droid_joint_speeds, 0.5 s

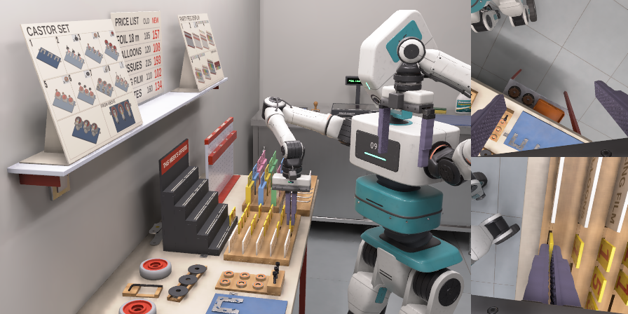R joints 111 53 -118 132 -88 74 26, 331 -202 79, 0 0 -100, 77 -63 0, 4. L joints 163 49 -122 93 -44 115 -139, 330 300 444, 0 0 -100, 0 100 0, 128. Torso joints 383. Base. Camera 1277 1258 807, -43 -86 -27, -89 45 -1

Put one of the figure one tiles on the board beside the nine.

[0.19, 0.13, 0.11, -0.42, 0.26, 0.32, -0.57, 1.00, 0.00, 0.00, 0.00, 0.00, 0.00, 0.00, 0.00, 0.00, 0.001, 0.000, 0.000, 0.000]
